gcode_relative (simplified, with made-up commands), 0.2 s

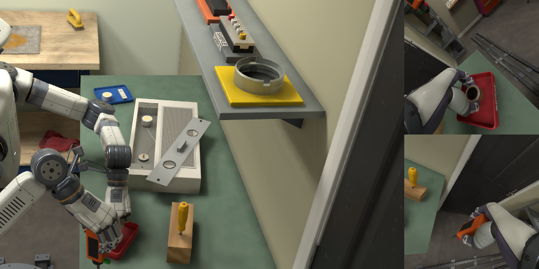R 367 -471 299, 0 0 -100, 91 -42 0, 35, tips 19 22 124, 21 73 126, 4 72 125, -12 70 122, -28 68 109. L 406 -203 52, 0 0 -100, 9 100 0, 39, tips 15 -20 124, 24 -74 125, 6 -74 125, -10 -42 56, -22 -42 51. Base. Camera 355 -1291 1179, 22 79 -57, 98 -19 10

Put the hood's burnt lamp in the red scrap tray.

T1 G91 G1 X0.0 Y0.0 Z0.0 A0.0 B0.0 C0.0 S20.5
T2 G91 G1 X-0.3 Y0.2 Z-14.1 A0.0 B0.0 C0.0 S24.2
